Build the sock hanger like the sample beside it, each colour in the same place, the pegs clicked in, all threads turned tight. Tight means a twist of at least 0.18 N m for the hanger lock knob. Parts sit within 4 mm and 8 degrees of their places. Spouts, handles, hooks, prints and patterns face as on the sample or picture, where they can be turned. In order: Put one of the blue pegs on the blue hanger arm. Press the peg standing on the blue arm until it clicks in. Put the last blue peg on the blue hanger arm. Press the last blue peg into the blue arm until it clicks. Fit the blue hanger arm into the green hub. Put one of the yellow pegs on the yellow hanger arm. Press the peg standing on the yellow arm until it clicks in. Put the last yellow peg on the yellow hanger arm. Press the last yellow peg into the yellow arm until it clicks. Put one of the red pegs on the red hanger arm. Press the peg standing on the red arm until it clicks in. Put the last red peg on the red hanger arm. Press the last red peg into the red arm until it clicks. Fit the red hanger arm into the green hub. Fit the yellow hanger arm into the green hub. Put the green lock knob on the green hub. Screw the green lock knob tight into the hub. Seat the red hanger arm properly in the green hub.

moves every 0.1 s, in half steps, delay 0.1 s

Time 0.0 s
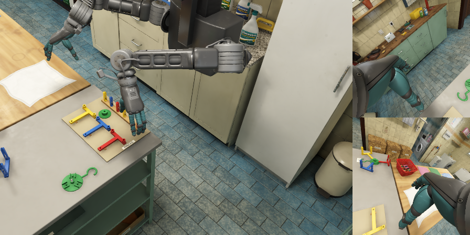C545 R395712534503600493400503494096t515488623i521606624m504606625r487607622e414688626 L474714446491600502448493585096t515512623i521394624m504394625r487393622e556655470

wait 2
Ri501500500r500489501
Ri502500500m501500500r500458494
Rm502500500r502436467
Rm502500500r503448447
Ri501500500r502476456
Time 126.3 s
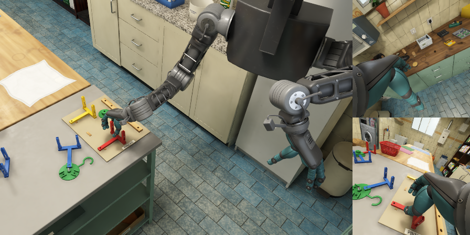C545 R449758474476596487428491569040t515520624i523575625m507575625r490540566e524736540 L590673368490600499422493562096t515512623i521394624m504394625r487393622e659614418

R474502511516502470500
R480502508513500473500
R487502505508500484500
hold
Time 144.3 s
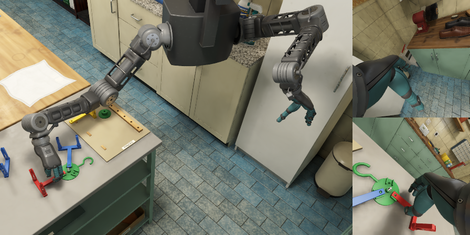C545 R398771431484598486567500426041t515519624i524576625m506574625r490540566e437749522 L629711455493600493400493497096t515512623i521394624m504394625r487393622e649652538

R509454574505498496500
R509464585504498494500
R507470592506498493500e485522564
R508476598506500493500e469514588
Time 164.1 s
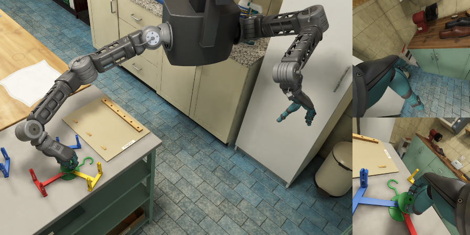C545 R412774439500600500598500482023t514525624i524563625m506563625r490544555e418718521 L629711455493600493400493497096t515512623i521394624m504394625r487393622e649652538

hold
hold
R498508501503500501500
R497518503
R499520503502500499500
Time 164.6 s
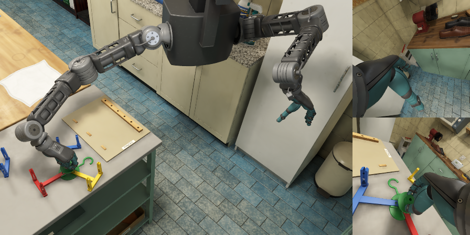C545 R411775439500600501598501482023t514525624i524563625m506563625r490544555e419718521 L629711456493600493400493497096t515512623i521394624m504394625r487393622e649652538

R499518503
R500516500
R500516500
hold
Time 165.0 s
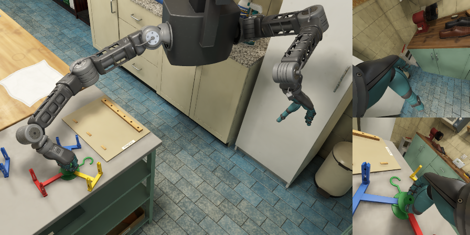C545 R411779439500600502598500482023t514525624i524563625m506563625r490544555e420720520 L629711455493600493400493497096t515512623i521394624m504394625r487393622e649652538

hold
Rt502518495i498490497m500491497r500499501
R500504500t504534486i497482493m499484492r500499502e505512496
Rt507548474i496474488m499476487e509522496
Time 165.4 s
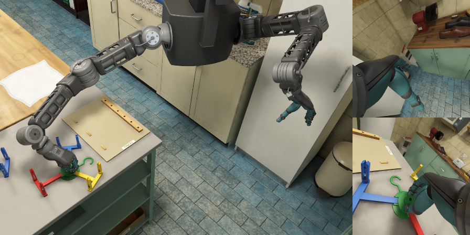C545 R411779439500600501598500482022t514526624i524563625m506562625r490543556e420720520 L629711455493600493400493497096t515512623i521394624m504394625r487393622e649652538

R501504502t507548474r499500500e510526498
R503504501t508548474i496472488m500475487e512526497
R503506501i496472487m500475486e514528492
R503506501502500499500e519528492
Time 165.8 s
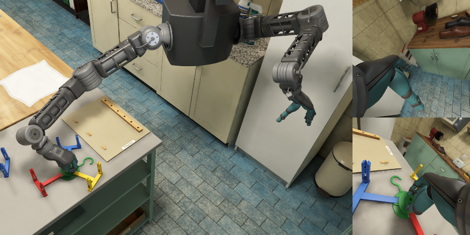C545 R411779439500600501598500482020t513527624i523563625m505561625r489543556e423726519 L629711455493600493400493497096t515512623i521394624m504394625r487393622e649652538

R503506503e520528492
Re520526492
Re520524490
R503508503e523526487
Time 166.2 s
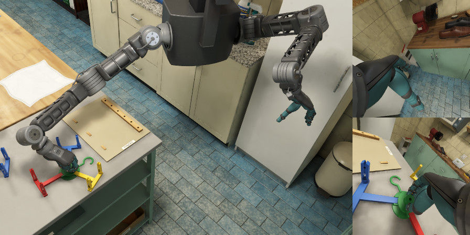C545 R411779439500600501598500482020t513527624i525562625m506562625r489543556e426730517 L629711455493600493400493497096t515512623i521394624m504394625r487393622e649652538

R505508502t509549473e524524486
R506514504t505530489i497485494m499486493e520522492
R508526510500498500500t500503500i500499500m500499500
R509534511498518501500t500498500i500502500m500502500
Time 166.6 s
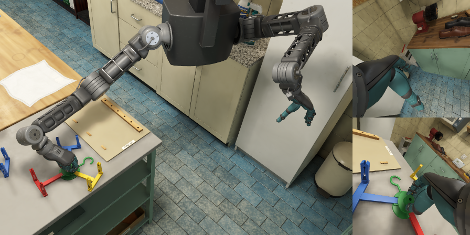C545 R411779439500600501598500481021t513526624i525562625m506561625r489543556e430735515 L629711455493600493400493497096t515512623i521394624m504394625r487393622e649652538

R509536511501560502500t500496500i500504500m500504500
R510538513503592501500i500505500m500505500
R510538513504608498500e532592589
R510538513504612498500t503499501i499505502m500503501r500498505e548588580
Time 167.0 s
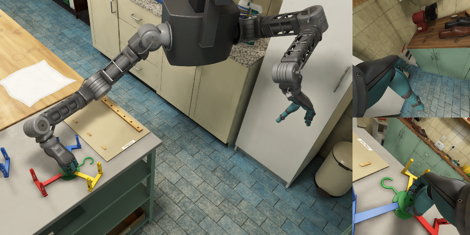C545 R411779439498600499579501439024t511524623i525563624m506564624r489543556e430745527 L629711455493599493400493497096t515512623i521394624m504394625r487393622e649652538

R512536513504612498500t505505500i499502501m500499500r501498509e556578568
R512538513504612498500t505514498i499497500m500495499r501498506e561568555
R512538514504612498500t506522495i499493499m500491498r500501500e568560539
R514538514504610500500t506523494m500491497r500500497e571552521
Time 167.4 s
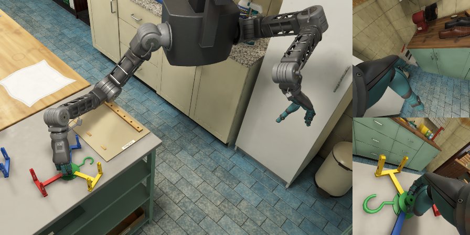C545 R411778439499600499509499400024t510525623i524563624m506564624r490540564e440760540 L629711455493599493400493497096t515512623i521394624m504394625r487393622e649652538

R516538513504610500500t506520495e575544500
R515538511504612500500t506515497i499494499m500493498r500501497
R517538510504612500500t506510499i499497500m500495499r500501497
R519538510506610500500t506507499i499498500m500497499
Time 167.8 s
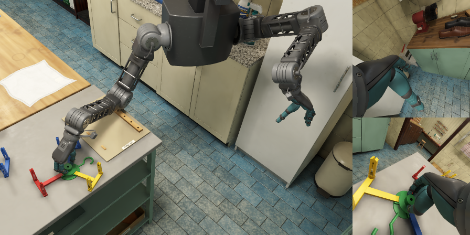C545 R411778439499600498427498432023t510527623i524564624m506565625r490542559e457769536 L629711455493600493400493497096t515512623i521394624m504394625r487393622e649652538

R518538508506610498500t506504500i499499500m500497499r500501498e573496429
R518536508504610498500t505502500i499499500m500498499e569484420
R519536505506610500500t505502500m500498500r500500501e554470415
R517534504506610500500t505502500m500497500e541454410
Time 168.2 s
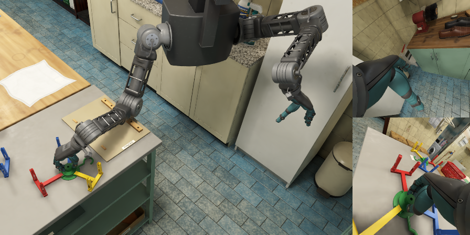C545 R410779439499600498400499507023t511528623i524565624m506566625r490543557e469764518 L629711455493600493400493497096t515512623i521394624m504394625r487393622e649652538

R517532504504610498500t505506500i499497500m500495499e554434398
R520530503504592498500t505509499i499495500m500493499r500500499e557430406
R522530500506550498500t505510498i499495499r500501498e535456447
Rt504507498i499495499m500494498
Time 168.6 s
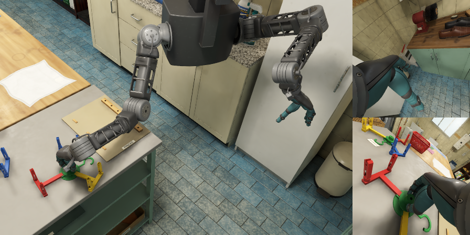C545 R410779439498600498422500563023t512528623i524566625m506566625r490542558e477754503 L629711455493600493400493497096t515512623i521394624m504394625r487393622e649652538

Rt503504499i499496499m500495498
Rt503503500i500497500m500496499
R510524504t501502500i500498500m500498500
R505510502t500501500i500499500m500499500e509490490
R500500500t500498500i500502500m500502500e511484485
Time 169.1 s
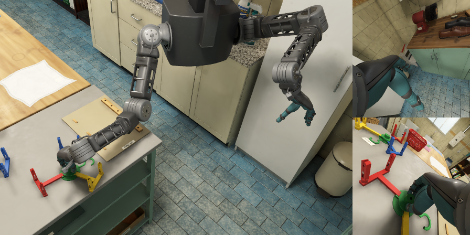C545 R410779439498600499424499565023t513528623i524566625m506566625r490543557e478751500 L629711455493600493400493497096t515512623i521394624m504394625r487393622e649652538

R498492501t499496500i500504500m500504500
R496488502499484498500t500496500i500505500m500504500
R494494502497444499500m500504500r500500501e505544543
R499504503498408496500m500504500r500499502
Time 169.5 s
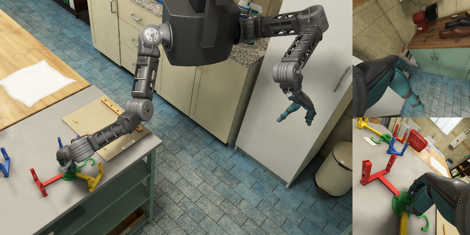C545 R410777439500600500421500561031t513524623i524570625m506569625r490543557e479750499 L629711455493600493400493497096t515512623i521394624m504394625r487393622e649652538

R502506504498392496500r500499503e498568581
R498502501499390498500t501499500r500499503e477562583
R496500502499390498500t501498501i499501500r500499504e461550580
R496500502498390496500t501498501r500499505
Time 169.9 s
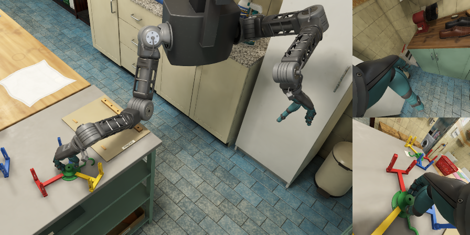C545 R410778439500600500400500491035t513523623i524572625m506573625r490542560e478764515 L629711455493600493400493497096t515512623i521394624m504394625r487393622e649652538

R498500501496390495500r500499505
R498498501496392495500t501499500
R498498501498392496500
R497500499498390496500
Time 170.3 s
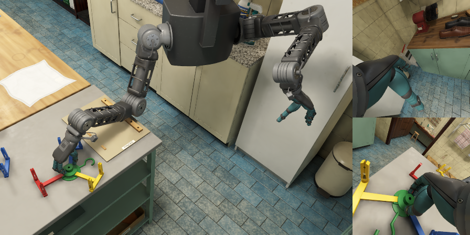C545 R411777440500600500446500416038t514521624i523573625m506573625r490541565e464769529 L629711456493600493400493497096t515512623i521394624m504394625r487393622e649652538

R497500499498390494500
R499500498498390494500i500501500
R499500498498390494500
R501500497498390494500
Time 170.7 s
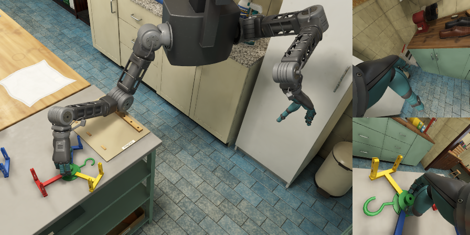C545 R411778439499600501524501403038t515520624i523573625m506573625r490541565e448761528 L629711456493600493400493497096t515512623i521394624m504394625r487393622e649652538

R502498499498390496500
R502498499498390496500
R499500498498390496500
R498500501498408496500
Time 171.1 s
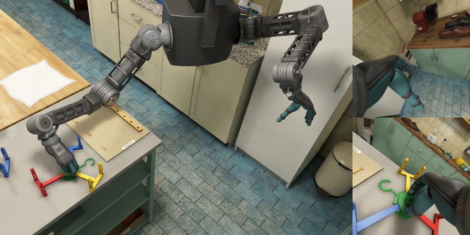C545 R412778439499600501582501443038t515520624i523573625m506573625r490541565e438749521 L629711456493600493400493497096t515512623i521394624m504394625r487393622e649652538

R496498502499450498500
hold
hold
Rt500502500m500499499
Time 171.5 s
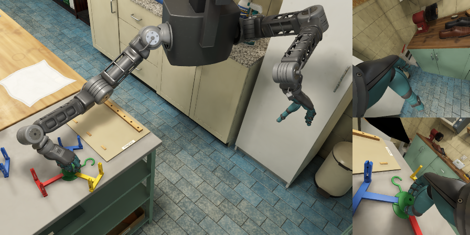C545 R411778439500600500598500482038t515520624i523573625m506573625r490541565e434737513 L629711455493600493400493497096t515512623i521394624m504394625r487393622e649652538

R502502499t501515497i500494499m500492498r500500499
Rt500503500i500499500m500498500r500500501
R500502500t502518496i499491499m499491498r500500499
Rt503524492i499488497m499488496r500500497
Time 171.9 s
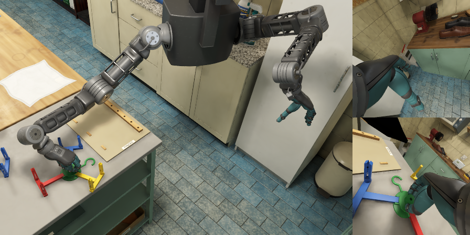C545 R411778439500600500598500482027t515528623i523570624m507569624r490541565e434738513 L629711455493600493400493497096t515512623i521394624m504394625r487393622e649652538

Rt502517495i499491498m500491497r500500497
R500502500t500507499i500496500m500494499r500500497
R501510502t499502500i500498500m500497500r500500497
R502520506t499500500i500499500e494504511
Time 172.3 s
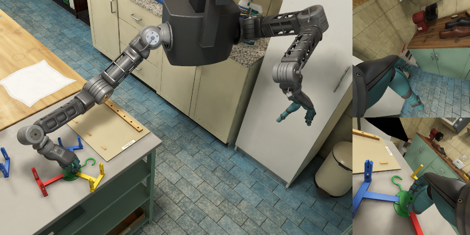C545 R411778439500600500598500482023t516530623i523568625m506568624r490541562e434737513 L629711455493600493400493497096t515512623i521394624m504394625r487393622e649652538

R503528507t499499500i500501500m500498500r500500497
R504532509503516501500t499499500m500499500r500501498
R505534511503558501500t500498500r500501499
R505534513503594503500t499497501m500499501r500500501
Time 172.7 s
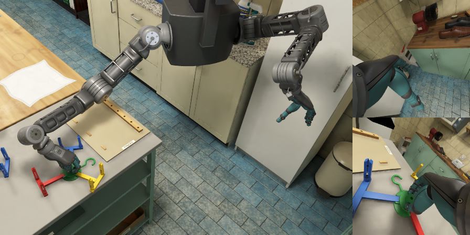C545 R411779439500600500596500473025t516529623i524568624m506568624r490541559e434743519 L629711455493600493400493497096t515512623i521394624m504394625r487393622e649652538

R505534513503610503500i500501501m500500501r500500503e542598582
R505536513505612502500t499499501i500500501m500499501e559592571
R505536513505612502500r500500501e568580561
R507538512505612502500i500501501e574568550
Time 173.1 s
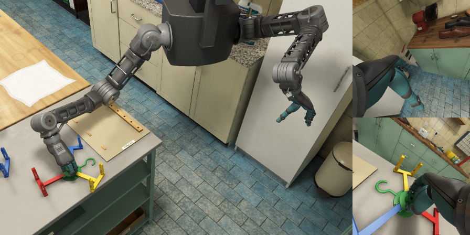C545 R412779439500600499549499413025t516528623i524568624m506568624r490541561e444760533 L629711455493600493400493497096t515512623i521394624m504394625r487393622e649652538

R507538512505612502500t499498501i500502501m500500501e579558535
R509538511507612501500r500500501e580546517
R509538511507612501500m500501501e584534498
R508538510507612501500t499497501i500503501r500499502
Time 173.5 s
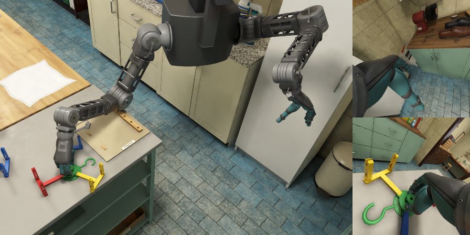C545 R412778439500600498480498402025t516528623i524567624m506567624r490541561e455768536 L629711455493600493400493497096t515512623i521394624m504394625r487393622e649652538

R508538510507612501500
R508538510506612500500
R508536510506612500500r500500501
R507536508507610501500
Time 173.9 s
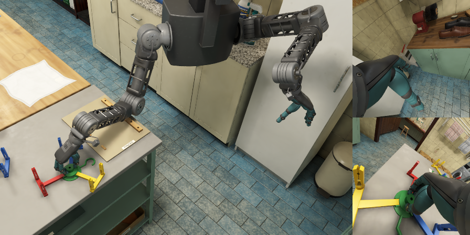C545 R412778438500600498415499448025t515527623i524566624m506567624r490540563e470769527 L629711455493600493400493497096t515512623i521394624m504394625r487393622e649652538

R507534508507610501500
R508532510506610500500
R506532510504612500500r500500501
R508530510505594502500
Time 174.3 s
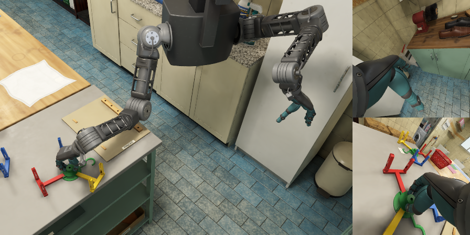C545 R411779438500600498404501526025t514527623i524566624m506567624r490540564e478760510 L629711455493600493400493497096t515512623i521394624m504394625r487393622e649652538

R510530509506552500500
R508530510
R508530510504502498500t501497501
R508530510
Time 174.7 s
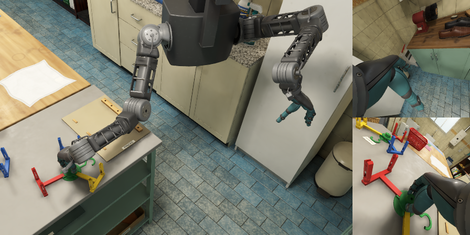C545 R411779438499600498424501565025t514528623i524567624m506568625r490540565e477751500 L629711455493600493400493497096t515512623i521394624m504394625r487393622e649652538

R506522509t500498500i500502500e508502499
R500502506t500499500i500501500e513492490
R498488505504482498500t500498500i500502500m500502500e516500498
R494490502501442497500t500498500i500503500m500503500e511536537
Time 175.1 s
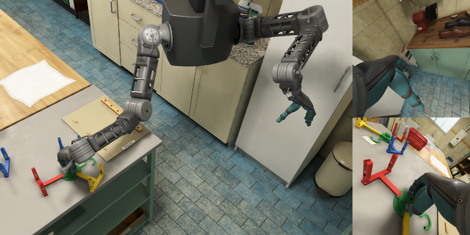C545 R411779439500600499423501564027t515526623i524568624m506568625r490540565e479751499 L629711455493600493400493497096t515512623i521394624m504394625r487393622e649652538

R496498502499408498500i500502500e503566570
R500504504499394498500m500502500
R500502504499390498500e474560586
R496500502497390497500t499500500e449548588
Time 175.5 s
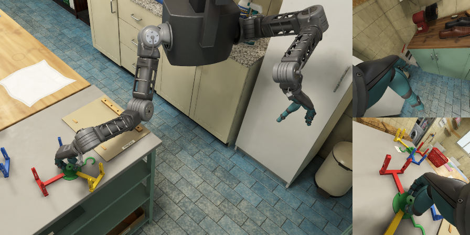C545 R411778439501600500401500512031t515524623i524570624m506571625r490540565e480761510 L629711456493600493400493497096t515512623i521394624m504394625r487393622e649652538

R496498500497390497500i500501500m500501500
R498500501497390497500
R500500500498390496500
R497500499498390494500t500498501i500501501r500500501
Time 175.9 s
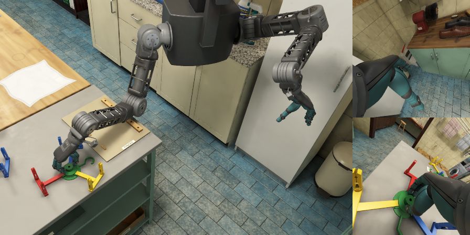C545 R411778439500600501423500436032t514524623i524570624m506572625r490540565e470769526 L629711456493600493400493497096t515512623i521394624m504394625r487393622e649652538

R497498497498390494500t501497501i500502501m500501500
R499498498496390495500
R502498499496390495500e413460503
R502500499498390494500t500499500i500501500
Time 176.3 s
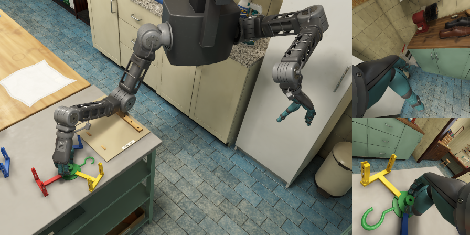C545 R411777439499600501494501400036t515522624i524572625m506573625r490540565e455766532 L629711456493600493400493497096t515512623i521394624m504394625r487393622e649652538

R499500498498390496500t500499500
R501498497498390496500
R501500497498390496500r500500501
R502500499498390496500
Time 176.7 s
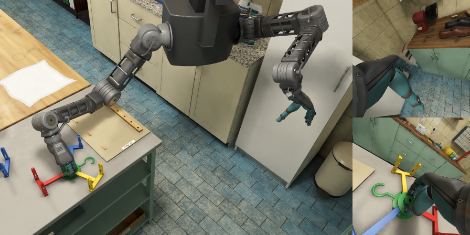C545 R412778439499600500569501427038t515521624i524573625m506573625r490540565e438753526 L629711455493600493400493497096t515512623i521394624m504394625r487393622e649652538

R498498501498408496500t500503500i500499500m500499500
R496500502499450498500t501513498i499494499m500494499r500500498
R497506503t500504500i500498500m500498500r500500499
R500514506t501515496i499492498m500493498r500500498
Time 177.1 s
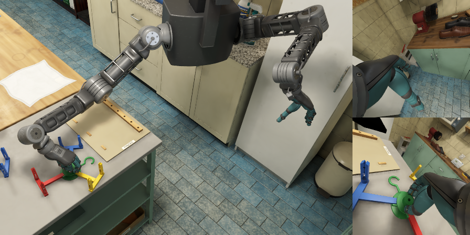C545 R412778438500600500598500481033t515524624i524572625m506572625r490540566e433737514 L629711455493600493400493497096t515512623i521394624m504394625r487393622e649652538

R502520506t500495501i500501501m500501501r500500501
R502526506
R505532507502516499500t500492502
R506534509503558501500t499491502i500502501m500502501
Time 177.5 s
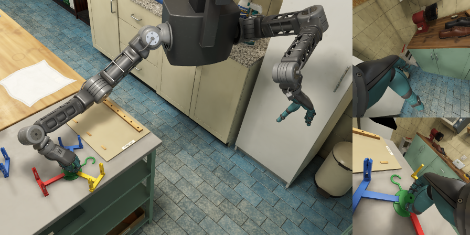C545 R411779439500600499598500481025t516529623i524569625m506569625r490540566e433739516 L629711455493600493400493497096t515512623i521394624m504394625r487393622e649652538

R506534510503594503500t499490502m500503501e529594577
R507536512503610503500t497490502e548602580
R506536510503614503500t498489502e560592573
R507538512505614502500i500505502m500504502e569580563
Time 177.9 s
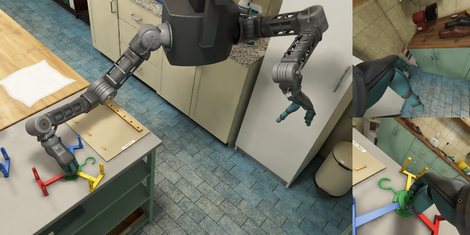C545 R412779439500600499573499432026t516527624i524567625m506568624r490540566e438752527 L629711455493600493400493497096t515512623i521394624m504394625r487393622e649652538

R509538511505614502500t498489502m501505502e576570549
R509538511505612502500i500507502e582560536
R511540511503612501500t498489501i500509502e584548520
R511540511504612500500i501510502m500506502e587536501
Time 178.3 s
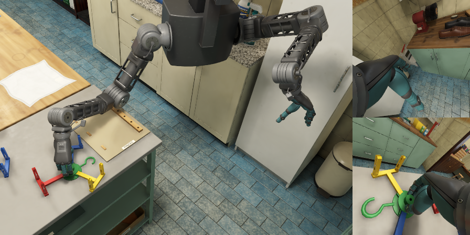C545 R412778439500600499500499400027t515525624i523565625m506569625r490540566e451766535 L629711455493600493400493497096t515512623i521394624m504394625r487393622e649652538

R513540510504612500500t500489501i501511502
R512540508505612502500i501512502
R514538507504612500500i501514502m500506502
R513538506504612500500t502491501i501515502e550488447
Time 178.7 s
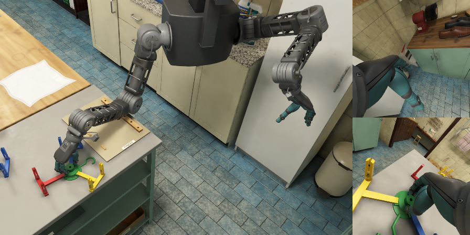C545 R412778439500600498427499432029t513523624i523565625m506569625r490540566e467770530 L629711455493600493400493497096t515512623i521394624m504394625r487393622e649652538

R510536504504610500500t503491501i502516502m501506502e535476438
R510534504504610500500t504492501e529462428
R510534503504612500500t505493501i503516501
R508532503504612500500i503516501
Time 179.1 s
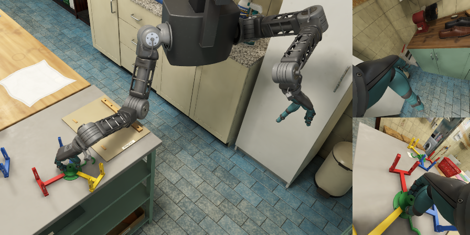C545 R412779439500600498400500506033t512521624i523567625m506571625r490540566e475764516 L629711455493600493400493497096t515512623i521394624m504394625r487393622e649652538

R508532503503592501500t505494501i502513501e519436423
R508530503503550501500t504506500i500498501m500497500r500500499e517462456
Rt504517497i498485498m500492498r500500497
Rt506530491i497477496m499485495
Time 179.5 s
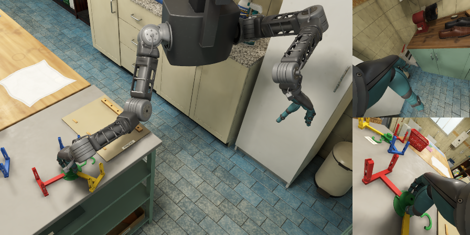C545 R411779439500600499423501564038t512522624i525578626m506572625r490540566e478752500 L629711455493600493400493497096t515512623i521394624m504394625r487393622e649652538

Rt506537486i497476493m499483493r500500497
R507522506t506532488i497478494m499487494
R502502506t505518495i498485497m500494498r500500501e506494493
R498488505501484497500t503500500i499494499m501503501r500500503
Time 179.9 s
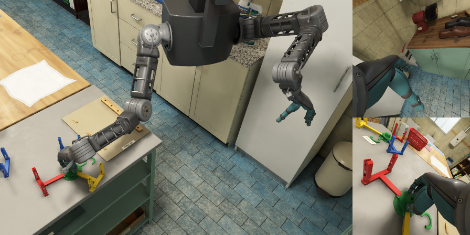C545 R411779439499600499423500564027t512529623i524574626m505566624r490541562e478751500 L629711455493600493400493497096t515512623i521394624m504394625r487393622e649652538

R495490504499444498500t502492502i499499500m501507502r500500504
R494498502499408498500t501491501m501508501
R500502504499394498500t500492501
R499502503499392498500t500497500m500502500e474560586
